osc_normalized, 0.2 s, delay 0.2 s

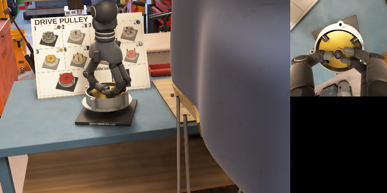R 594 230 78, 5 4 -100, -71 -70 -6, 19, tips 0 -23 158, 15 20 161, -15 16 160. Camera -428 410 534, 87 -26 -42, -30 -95 -2

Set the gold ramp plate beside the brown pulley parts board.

[0.002, 0.001, 0.037, 0.007, -0.001, -0.006, 0.95, 0.000, 0.014, -0.005, 0.000, -0.014, -0.012, 0.000, -0.010, -0.006]
